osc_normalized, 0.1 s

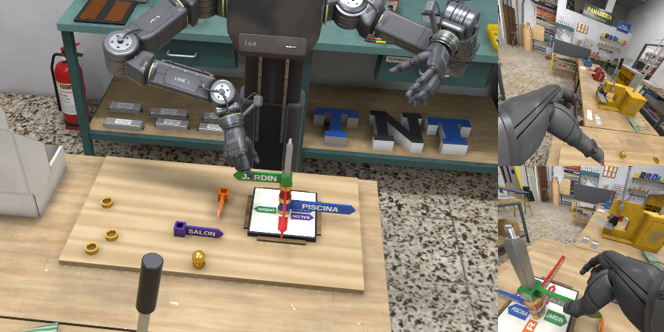R 506 -9 191, 4 50 -87, 100 -8 0, 37, tips 13 5 104, 13 73 105, 6 37 62, -8 34 54, -19 33 48. L 545 301 496, 23 -80 -55, -96 -28 0, 81, tips 13 10 103, 18 -89 104, 3 -89 105, -11 -90 102, -24 -88 86. Base. Camera 1658 74 1154, -77 -6 -64, -11 99 3

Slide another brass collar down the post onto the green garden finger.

[0.040, -0.137, -0.004, 0.029, -0.002, -0.061, 0.09, 0.000, 0.000, 0.000, 0.000, 0.000, 0.000, 0.000, 0.000, 0.000, 0.000, 0.000, 0.000, 0.004, -0.001, 0.007, 0.000, 0.000, 0.000, 0.000, 0.000, 0.000, -1.00, 0.000, 0.000, 0.000, 0.000, 0.000, 0.000, 0.000, 0.000, 0.000, 0.000, 0.000, 0.000, 0.000, 0.000, 0.000, 0.000, 0.000, 0.000]
